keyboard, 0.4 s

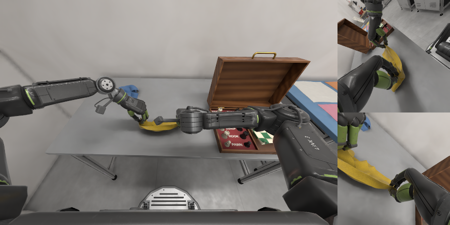R 55 461 322, 1 100 7, 1 -7 100, 0, tips 15 41 123, 23 56 125, 6 56 125, -10 43 56, -22 42 51. L -143 453 341, 0 100 1, -100 0 8, 0, tips 15 -42 123, 23 -54 125, 7 -54 124, -10 -43 56, -22 -41 51. Base. Head 0 49. Camera 533, 0 75 66, 100 0 0

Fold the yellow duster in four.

R> d8 r18 w13 index 0 -1 0 L> d1 r16 w9 i1 q14
